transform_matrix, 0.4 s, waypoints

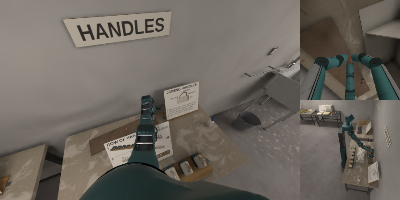R 541 -200 113, -26 17 -95, -61 73 30, 11, tips 0 -14 152, 11 7 152, -12 7 152. Base. Head -22 48. Camera 104 -29 892, 62 -25 -74, -37 -93 0
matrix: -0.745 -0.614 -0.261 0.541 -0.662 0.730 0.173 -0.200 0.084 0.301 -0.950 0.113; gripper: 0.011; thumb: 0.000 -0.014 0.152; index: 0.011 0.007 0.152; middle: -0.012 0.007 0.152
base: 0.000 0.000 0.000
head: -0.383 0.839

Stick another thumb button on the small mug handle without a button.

matrix: -0.915 -0.350 -0.198 0.441 -0.392 0.889 0.238 -0.305 0.093 0.296 -0.951 0.124; gripper: 0.000; thumb: 0.000 -0.009 0.149; index: 0.002 0.001 0.148; middle: -0.004 0.002 0.147
